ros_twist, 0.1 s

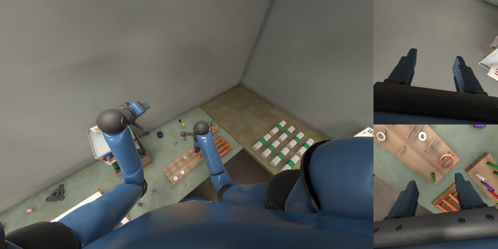R 446 -143 180, 9 2 -100, 98 -16 8, 64. L 531 122 474, 76 -15 -63, -21 86 -46, 64. Base. Camera 104 -16 902, 58 -11 -81, -19 -98 0

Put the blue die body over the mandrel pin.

right_twist: {linear: {x: 0.000, y: 0.000, z: 0.000}, angular: {x: 0.00, y: 0.00, z: 0.00}}
right_gripper: {position: 0.064}
left_twist: {linear: {x: 0.000, y: 0.000, z: 0.000}, angular: {x: 0.00, y: 0.00, z: 0.00}}
left_gripper: {position: 0.064}
cmd_vel: {linear: {x: 0.090, y: -0.119}, angular: {z: -0.08}}
